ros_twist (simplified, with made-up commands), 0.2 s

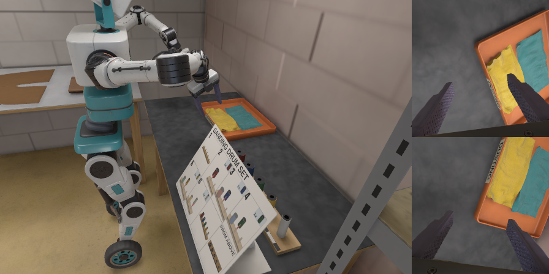R 472 -151 195, 35 20 -91, 88 26 39, 90. L 450 177 194, 37 -15 -92, 91 -15 39, 90. Base. Camera 124 -1129 714, 27 79 -55, 96 -29 5

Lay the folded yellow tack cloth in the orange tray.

right_twist: {linear: {x: -0.017, y: -0.010, z: 0.013}, angular: {x: 0.05, y: -0.05, z: -0.15}}
right_gripper: {position: 0.090}
left_twist: {linear: {x: -0.014, y: 0.009, z: 0.013}, angular: {x: -0.05, y: -0.03, z: 0.15}}
left_gripper: {position: 0.090}
cmd_vel: {linear: {x: 0.000, y: 0.000}, angular: {z: 0.00}}
